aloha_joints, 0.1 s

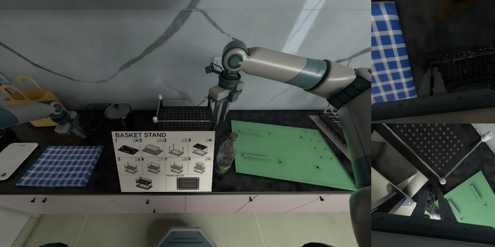R joints 92 35 -81 112 94 -99 42, 550 -143 1125, 0 0 -100, 58 -82 1, 30. L joints 88 58 -122 61 108 -51 88, 662 631 875, 17 -1 -99, 99 1 17, 5. Torso joints 803. Base. Head 0 46. Camera 137 2 1529, 69 0 -72, 0 -100 0
[1.532, 1.017, -2.127, 1.056, 1.882, -0.883, 1.540, 0.04, 1.598, 0.616, -1.418, 1.956, 1.646, -1.719, 0.733, 0.23, 0.803, 0.000, 0.000, 0.000, -0.001, 0.801]

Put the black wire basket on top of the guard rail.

[1.599, 1.052, -2.124, 1.111, 1.850, -0.929, 1.550, 0.00, 1.598, 0.618, -1.417, 1.958, 1.646, -1.719, 0.734, 0.23, 0.803, 0.000, 0.000, 0.000, -0.003, 0.801]
